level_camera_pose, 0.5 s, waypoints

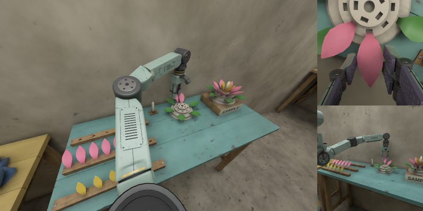R 113 411 594, -4 100 1, -75 -2 -66, 38. Base. Camera 1348, 0 65 76, 100 0 0
R528603399496600501425498434038 B500500500

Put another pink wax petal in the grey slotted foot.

R529604398496600501425498434037
